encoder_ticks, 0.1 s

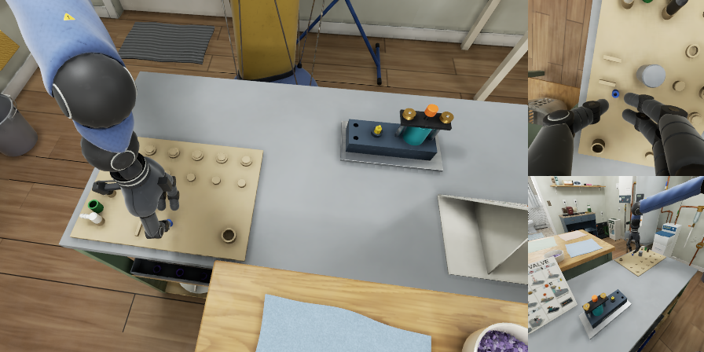R joints 102 43 -124 70 -68 16 -49, 905 -513 70, 1 0 -100, -97 24 0, 23, tips 0 -23 177, 15 22 178, -15 22 178. Torso joints 674. Base. Camera 1215 -357 704, -47 11 -88, 26 96 -2
3209,2537,637,2842,1273,2235,1495,23,0,-23,177,15,22,178,-15,22,178,674,0,0,2048

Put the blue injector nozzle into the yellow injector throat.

3203,2535,637,2837,1278,2234,1494,23,0,-23,177,15,22,178,-15,21,178,674,0,0,2048
